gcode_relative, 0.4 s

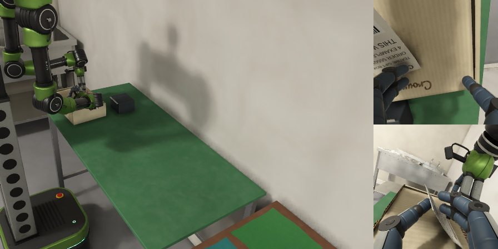R 319 152 146, 8 100 0, 87 -7 49, 9, tips 0 -14 145, 12 12 146, -12 12 146. L 393 238 121, 1 3 -100, 20 98 3, 86, tips 0 52 145, 12 -51 146, -12 -51 147. Base. Camera -262 -1655 1071, 54 66 -52, 81 -58 9

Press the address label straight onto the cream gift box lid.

T1 G91 G1 X-0.6 Y3.1 Z-0.6 A0.0 B0.0 C0.0 S8.7
T2 G91 G1 X-0.9 Y5.9 Z1.7 A0.0 B0.0 C0.0 S85.8
